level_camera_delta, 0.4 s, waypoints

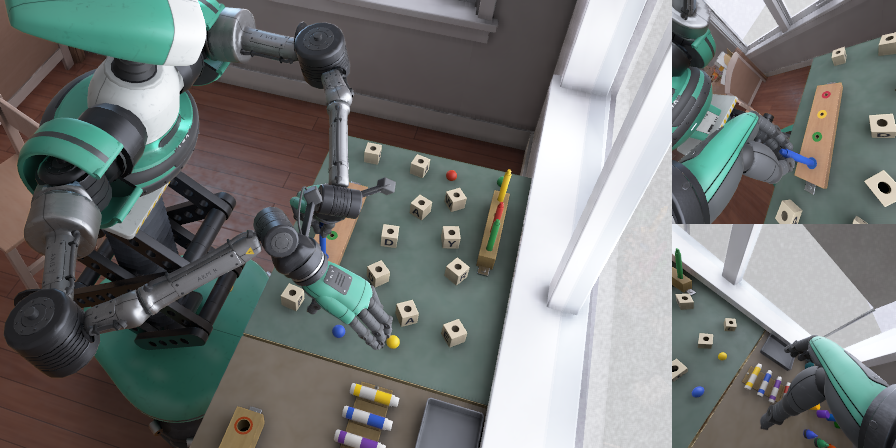R 27 922 556, 0 100 0, 95 0 -31, 96, tips 15 -12 123, 21 106 124, 4 106 125, -13 107 122, -28 104 102. L -19 1034 831, -1 100 1, 41 1 -91, 3, tips 14 -33 124, 22 -58 127, 5 -44 122, -10 -43 55, -22 -42 51. Base. Camera 1157, 1 78 63, 100 -1 0

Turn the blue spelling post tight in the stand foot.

R500500501 L502499501500499499525t500510500i500489499m500476501r500502504l501501503 B500500500
